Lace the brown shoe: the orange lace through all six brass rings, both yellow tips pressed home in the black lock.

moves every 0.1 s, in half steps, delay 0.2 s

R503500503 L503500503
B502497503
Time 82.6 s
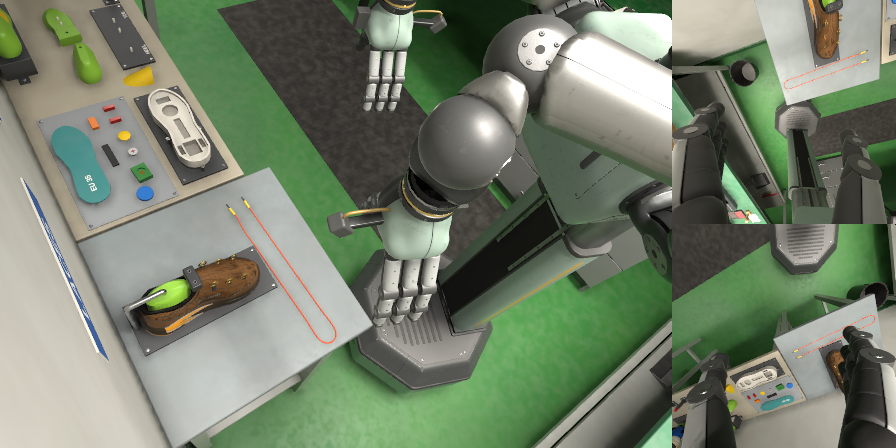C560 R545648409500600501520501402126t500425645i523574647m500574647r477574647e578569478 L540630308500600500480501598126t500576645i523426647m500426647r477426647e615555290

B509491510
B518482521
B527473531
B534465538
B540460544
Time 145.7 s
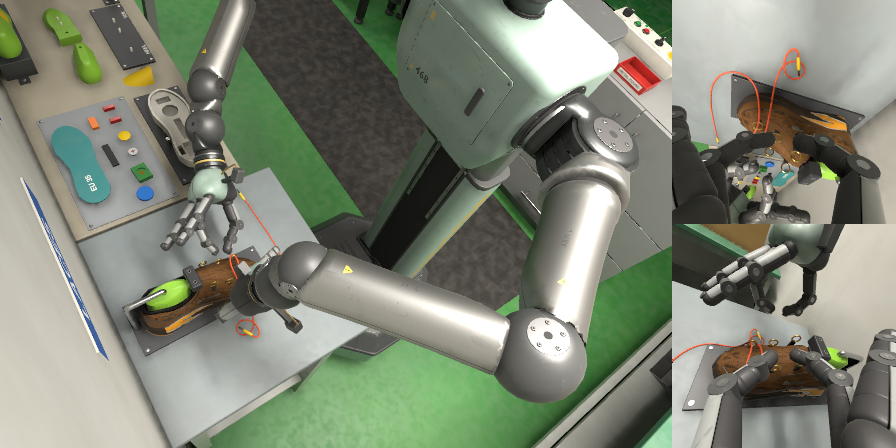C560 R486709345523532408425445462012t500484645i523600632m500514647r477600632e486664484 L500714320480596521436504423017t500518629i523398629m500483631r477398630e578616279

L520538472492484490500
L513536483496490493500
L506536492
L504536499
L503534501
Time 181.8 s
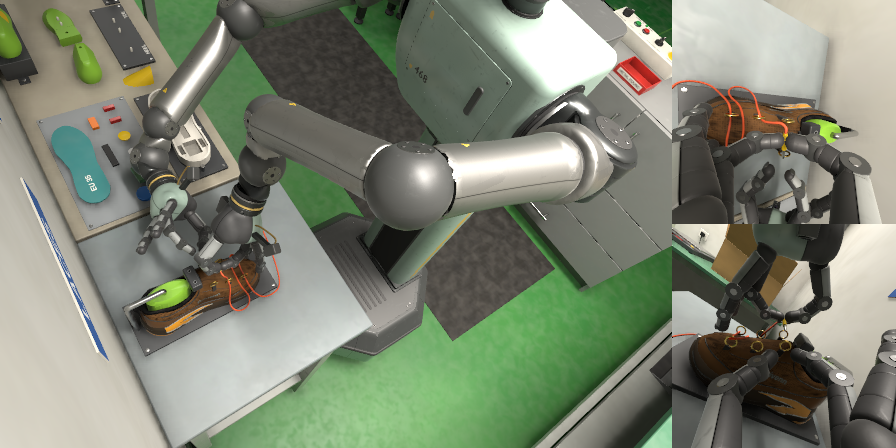C560 R474714344554492416435433464013t500484645i523602629m500515647r477602629e484671458 L486708332478584450429451450000t500511628i523415642m500493630r477415642e541605324

R507502489 L499506496e496510506
R504500494 L500502500e497508503
hold
hold
L502498499
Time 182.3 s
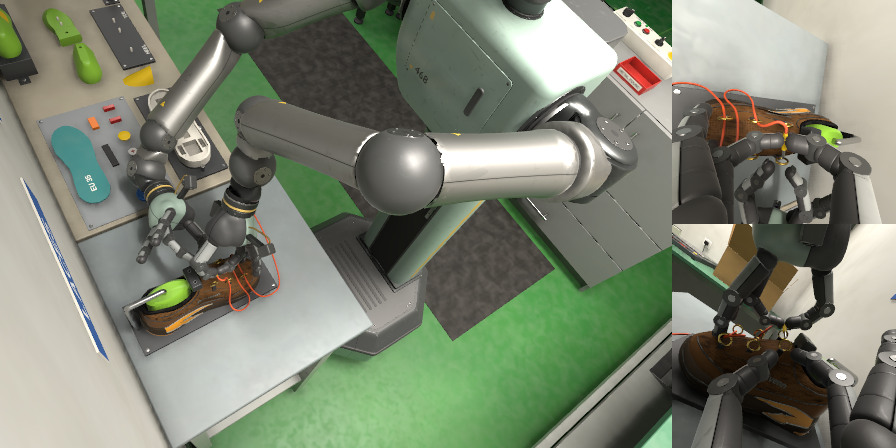C560 R474715342555490417434433464013t500484645i523602629m500515647r477602629e485672454 L485710331479583448429451449000t500511628i523415642m500493630r477415642e540606326

hold
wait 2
L504498501505494496500
L504498501513488494500
R503496497501494504500 L503500501515486493500
R504494494504488507500 L503502503513482496500e499502503
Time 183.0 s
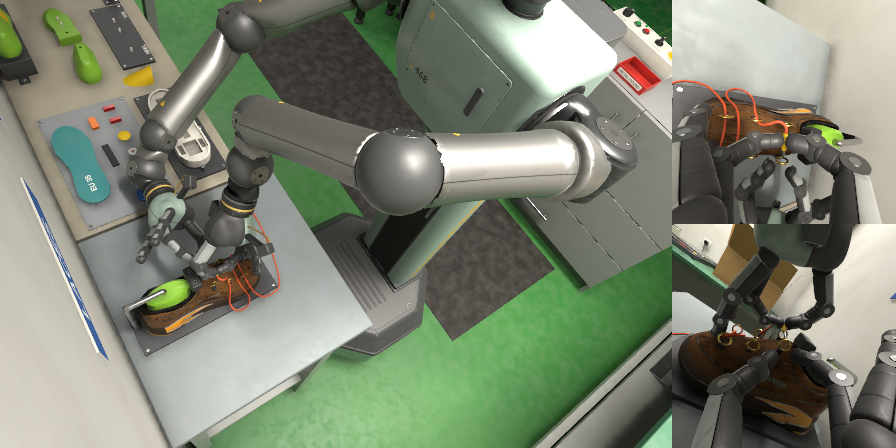C560 R474715342555490417434433464013t500484645i523602629m500515647r477602629e485672454 L485710331484586451430455444000t500511628i523415642m500493630r477415642e540607325

R504492492509484508500 L503504503509482503500e497496509
R503492495510482509500 L502506506505484509500
R504490492509484508500 L499506509501488508500
R504492494508486506500 L494504508496494506500
R503494497 L490502508491498503500
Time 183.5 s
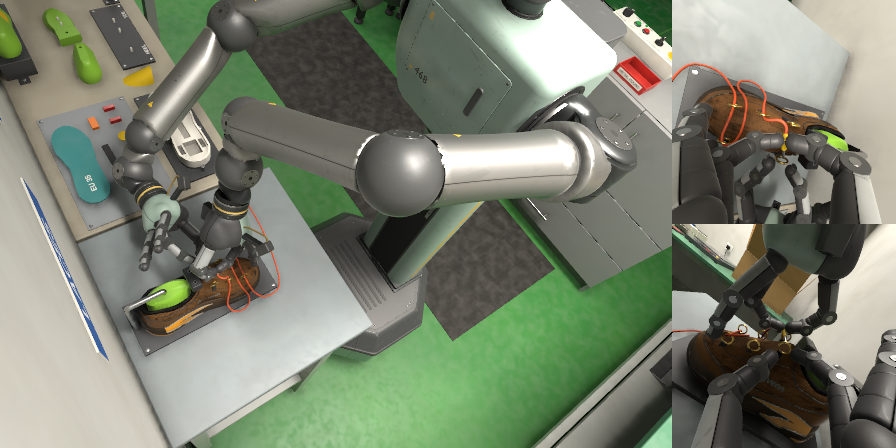C560 R475713340566499425444432452013t500484645i523602629m500515647r477602629e480664445 L485712332488589455440458432000t500511628i523415642m500493630r477415641e540607326

R502496499501498502500 L490502508489500504500
L493502511491500503500
L492502509
L493502504498500501500
L494502502
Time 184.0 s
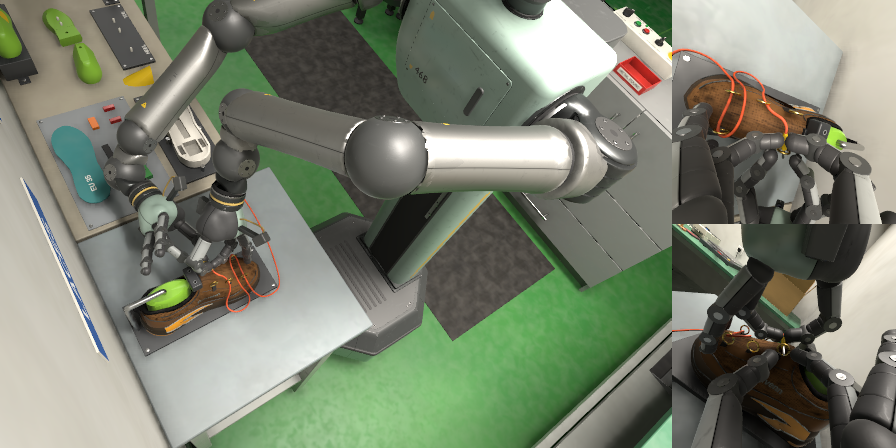C560 R475713340569501427447432449013t500484645i523602629m500515647r477602629e480663443 L482713335487585449442451435000t500510628i523415642m500493630r477415641e537609333

L496502501
hold
hold
hold
hold
R504498501t500504500m500496500
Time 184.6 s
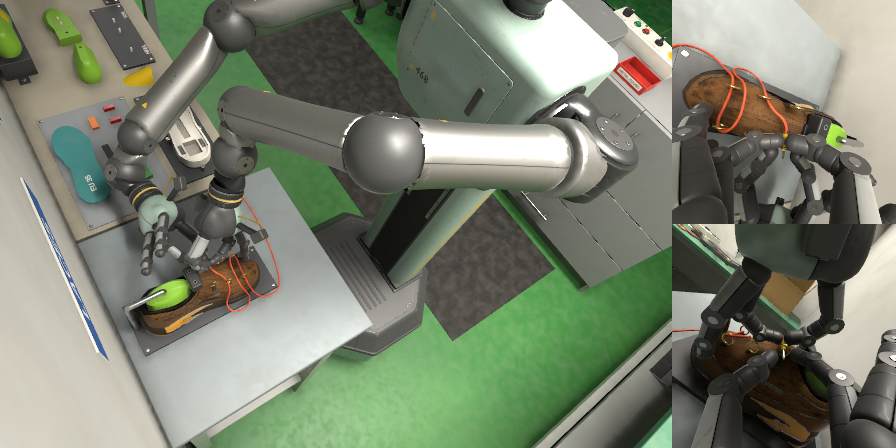C560 R475713340569501427447432449013t500484645i523602629m500515647r477602629e480663442 L481713335486584448443450435000t500510628i523415642m500493630r477415641e537610335

R505498503t500505500m500494500
Rt500505500
Rt500505500m500494500
Rt500505500m500494500
Rt500505500m500499499
Rt500501499m500496498
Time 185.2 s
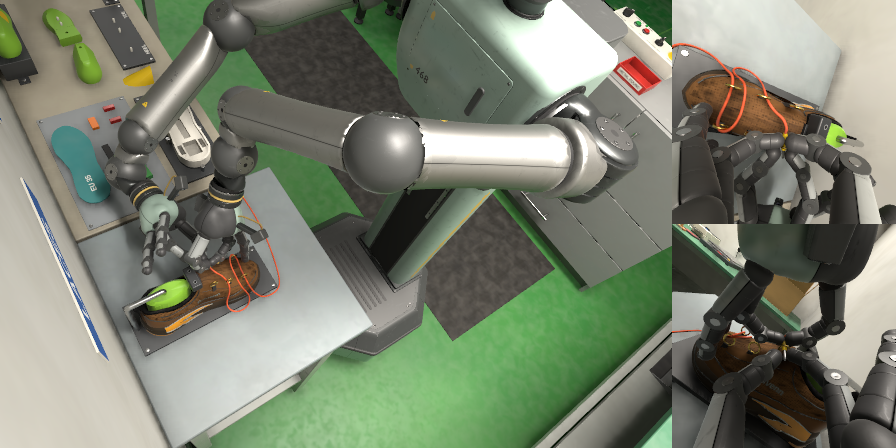C560 R475713340569501427447432449002t500490645i523602629m500510648r477602629e480663443 L481713335486584448443450435000t500510628i523415642m500493630r477415641e537610335

Rt500502498i500497503m500494497r500497503
Ri500495504r500495504
Rt500502499i500495504r500495504
hold
Ri500496503r500496503
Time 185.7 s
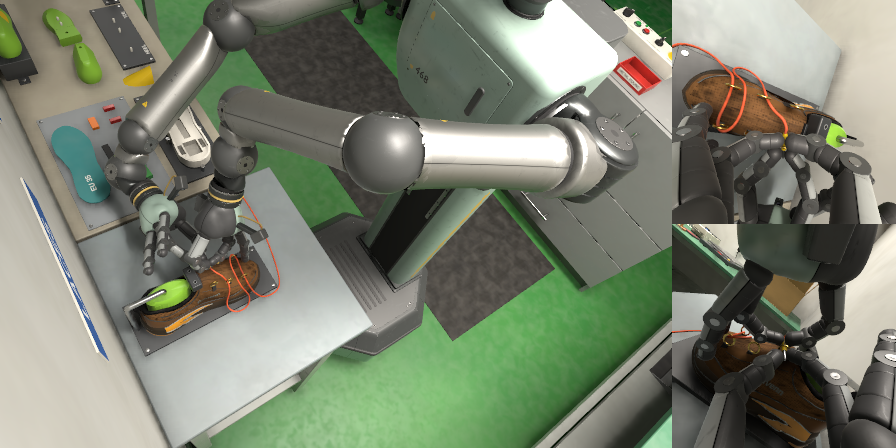C560 R475713340569501427447432449002t500490645i523598633m500510647r477598633e480663443 L481713335486584448443450435000t500510628i523415642m500493630r477415641e537610335

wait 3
Ri500498501r500498501
hold
hold
Lt500499500m500502499
L502500499t500500501m500501500
Lt500501500m500499500
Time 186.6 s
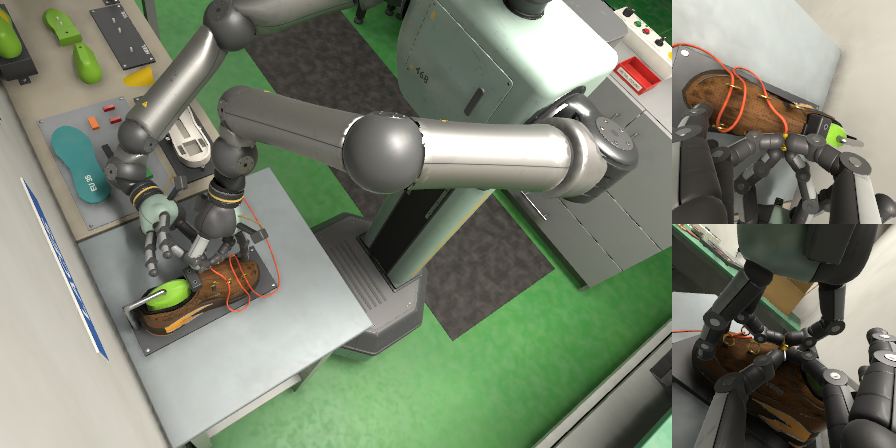C560 R475713340569501427447432449002t500490645i523593637m500510647r477593637e480663443 L481713335486584448443450435000t500510628i523415642m500492630r477415641e537610335

L504498501
R500500500 L505496503t500502500m500498500
R499500503 L507492502t500502500m500498500
R497500505 L508486506t500506500i500491495m500494500r500491495
R494498506 L510480509503504503500t500505500i500488492m500494500r500489493
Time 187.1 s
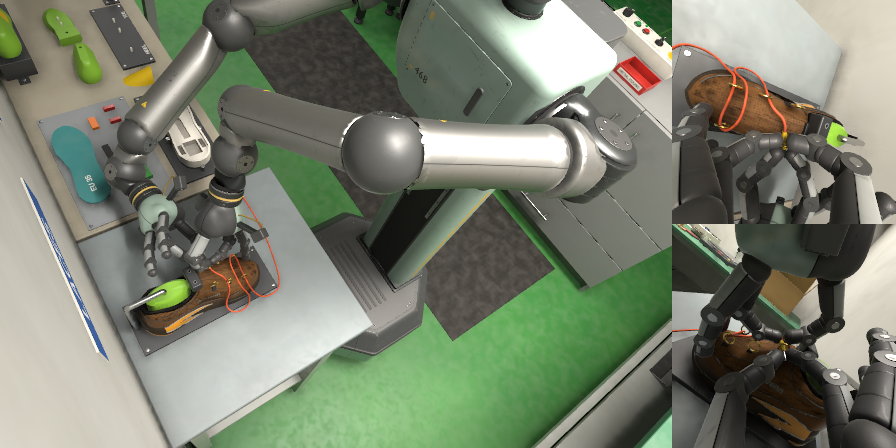C560 R474713341569501427447432449000t500491645i523593637m500508647r477593637e480663443 L481712336486585448442451435003t500512628i523415642m500491630r477415641e537609335

R491500510 L510472509514510510500i500487491r500488492e519464456
R489500510503500501500 L509464508527518518500i500490492r500490492
R491496511509506503500 L509460503539528527500i500493494r500492494
R492490515520516502500 L511456502547534533500i500495496
R497482522532526502500 L512452504549534534500
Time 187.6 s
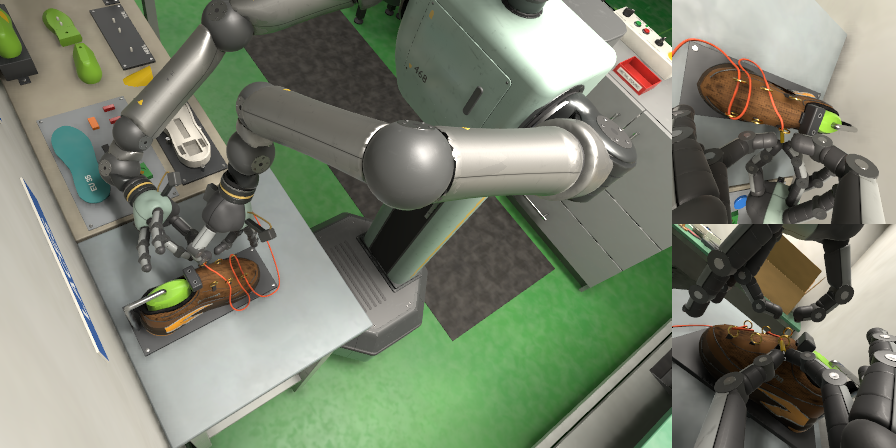C560 R471714343568504426447433448000t500491645i523593637m500508647r477593637e479661444 L482705339470589467439455434013t500516628i523400631m500485630r477400631e545599317

R501474527544532504500 L511454509549534532500
R500468532549538507500 L504456511549536534500e625538376
R501466529551540506500 L496462514549536534500
R503468527553538506500 L487468517549536534500
R500468525551536506500 L477472520549534534500
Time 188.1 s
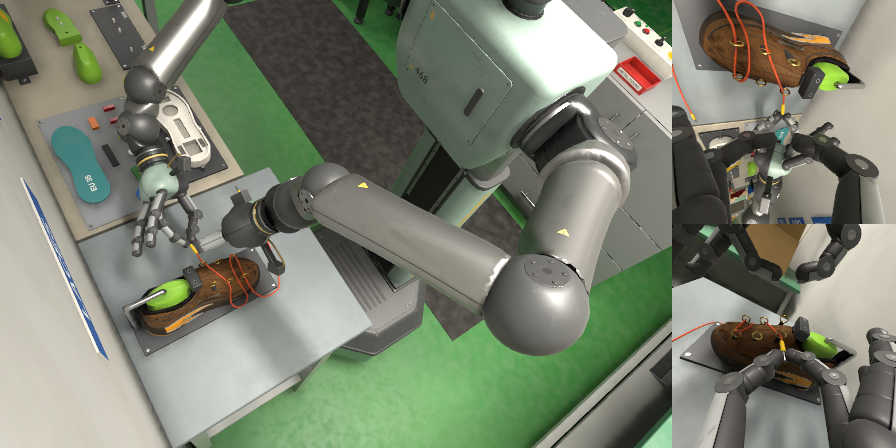C560 R470708350542538418432453444000t500491645i523593637m500508647r477593637e477653474 L483693343441578521431465437014t500517628i523397629m500485630r477398629e576604282

R496472527542532505500 L470474525549534534500
R491472530528524501500 L469474527548534535500
R487476536512512498500 L472476529545534533500e494582502
R484480539498500494500 L475480525540530531500e482570510
R482480540489496493500 L482488521529520522500
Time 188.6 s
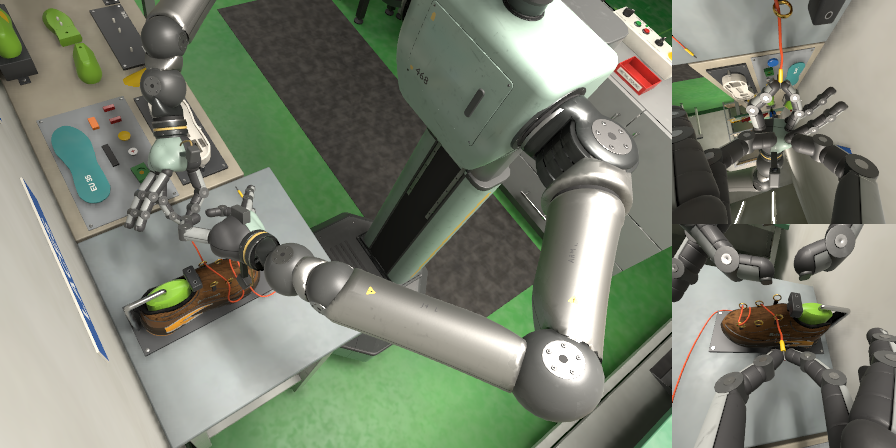C560 R467701358521564426420469450000t500491645i523593637m500508647r477593637e477643483 L475685351437540567422469445014t500517628i523397629m500485630r477398629e586625274

R480480541487496494500 L490496514516510511500
R479476539487496494500 L496498508508504506500
R483478537489496491500 L499502504
R489478529484496491500 L499504503
R493480517481496487500 L497504503
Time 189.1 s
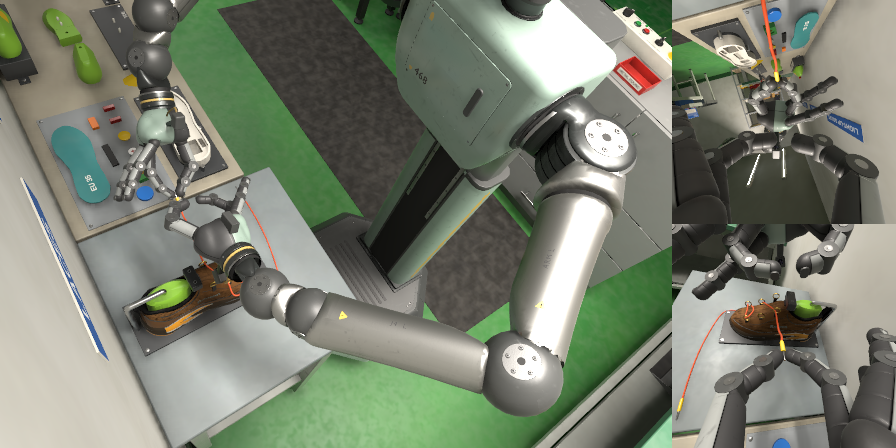C560 R462696369528554421419469450000t500491645i523593637m500508647r477593637e480641491 L472683354441522578420469449014t500517628i523397629m500485630r477398630e583634276

R502480499475494483500
R509478484468492479500 L499502503
R515478476465490478500 L496504508
R517480475468492479500 L494506513
R514484480473494484500 L489508516
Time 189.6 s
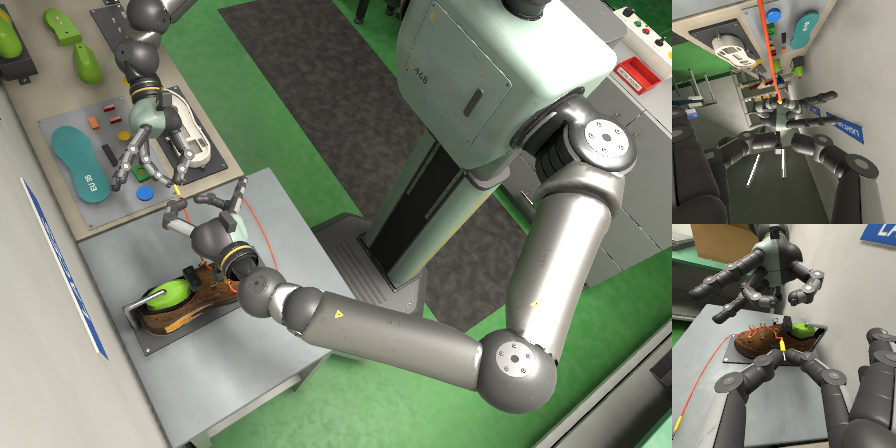C560 R462690368540528413417471453000t500491645i523593637m500508647r477593637e482647492 L471684356441522578420469449014t500517628i523397629m500485630r477398630e581635277

R511488488481496487500 L486508520
R506492494 L489506516
L494504513
L497500505
R504498499500500500500
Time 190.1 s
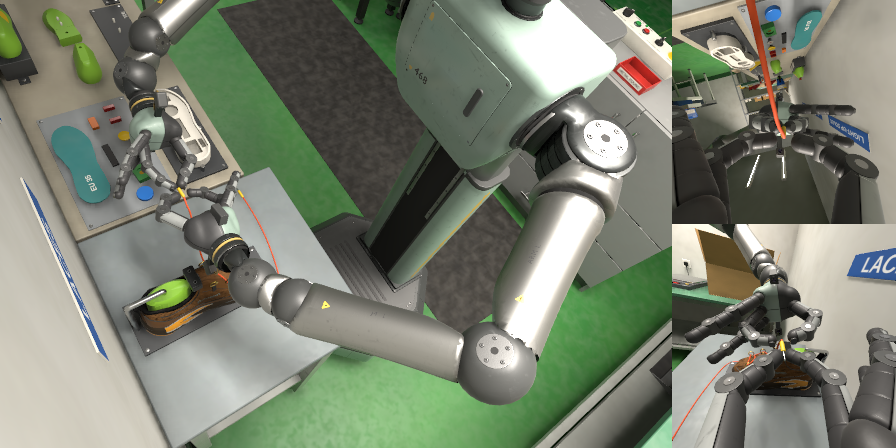C560 R464687365545511411416472454000t500491645i523593637m500508647r477593637e483653489 L467687360441522578420469449014t500517628i523397629m500485630r477398630e577637280

hold
hold
Rt500503499m500497499
hold
hold
L504504501500498500500t500497500m500503500
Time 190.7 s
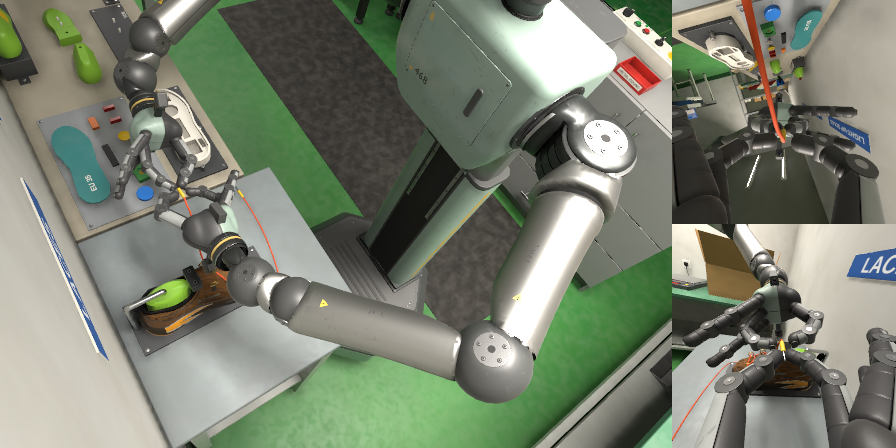C560 R464687364545511411416472454000t500491645i523593637m500509647r477593637e483653489 L467687360441522578420469449014t500517628i523397629m500485630r477398630e577637280

L506508500501494502500t500495500m500505500
hold
Lt500496500m500505500
Lt500497500m500505500
Lt500497500m500505500
